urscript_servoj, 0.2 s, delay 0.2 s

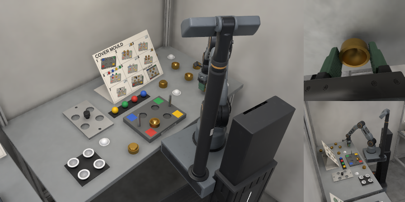R joints 39 31 110 0 39 -49, 399 -271 932, 1 0 -100, 18 -98 0, 54. Torso joints 544. Base. Camera -556 730 1967, 63 -42 -65, -54 -84 1
servoj([0.6757, 0.5357, 1.9220, 0.0049, 0.6750, -0.8603])
rq_move(109)
set_torso([0.544])
set_base([0.000, 0.000, 0.0000])

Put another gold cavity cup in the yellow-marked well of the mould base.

servoj([0.5666, 0.2731, 2.0910, 0.0027, 0.7683, -0.7495])
rq_move(137)
set_base([0.000, 0.000, 0.0006])
